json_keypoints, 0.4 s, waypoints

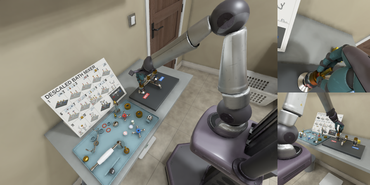R 578 -18 933, 2 -1 -100, 90 -43 2, 8, tips 16 37 123, 24 60 125, 7 61 124, -10 40 58, -22 40 53. Base. Camera 121 470 1504, 50 -50 -71, -76 -64 -9
{"arm": {"points": [575.7, -17.1, 1053.2, 565.4, -11.6, 933.0, 591.0, -23.9, 933.6], "thumb": [15.8, 37.4, 123.0], "index": [23.8, 60.4, 125.4], "middle": [6.5, 61.3, 124.5], "ring": [-9.8, 40.3, 58.3], "little": [-21.5, 40.2, 52.9]}, "base": [0.0, 0.0, 0.000]}

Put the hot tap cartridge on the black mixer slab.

{"arm": {"points": [553.8, 27.4, 1120.9, 537.5, 33.9, 1000.9, 569.5, 20.2, 1000.9], "thumb": [16.0, 32.7, 123.1], "index": [23.6, 64.1, 125.5], "middle": [6.4, 63.8, 124.1], "ring": [-9.8, 39.8, 58.4], "little": [-21.5, 39.4, 53.6]}, "base": [-0.1, 0.0, 0.000]}
